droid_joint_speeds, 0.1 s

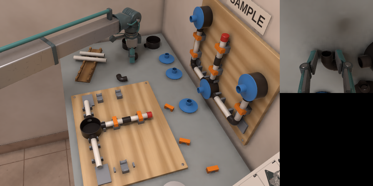R joints -31 85 288 289 0 -85 38, 936 531 872, -1 1 -100, 12 99 1, 38. Torso joints 696. Base. Camera 682 -455 1662, 20 66 -72, 96 -28 1

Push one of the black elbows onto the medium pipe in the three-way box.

[0.00, 0.00, 0.000, 0.000, 0.00, 0.00, 0.00, 0.86, 0.000, 0.000, 0.000, 0.00]
